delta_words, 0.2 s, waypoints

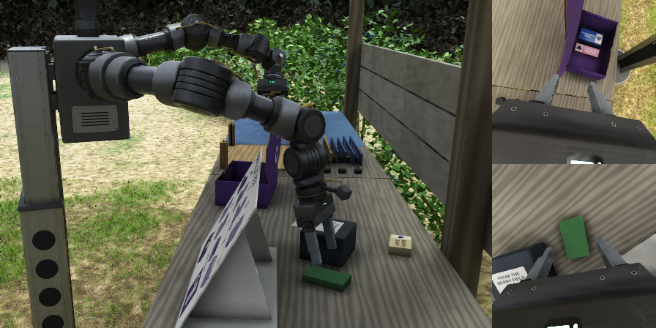R 176 488 1048, 22 97 -14, -50 -1 -87, 79. L 95 311 1833, -5 83 -56, -99 2 11, 55. Base. Camera 562, 0 27 96, 100 -1 0

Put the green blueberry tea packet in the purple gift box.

R right 4 down 38 near 2 tipaway 0 L right 0 B500500500
